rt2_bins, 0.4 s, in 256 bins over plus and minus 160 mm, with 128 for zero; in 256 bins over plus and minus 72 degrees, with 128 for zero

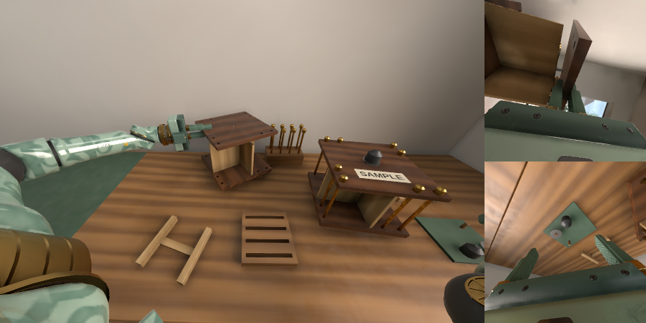R 697 -323 903, 34 -1 -94, 1 100 -1, 110. L 569 445 965, 77 -63 0, 1 1 100, 12. Base. Head 36 37. Camera 219 51 1214, 65 47 -60, 58 -81 0

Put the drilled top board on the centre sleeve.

0 128 128 128 128 128 128 0 129 129 123 128 128 128 255 128 128 128 128 128
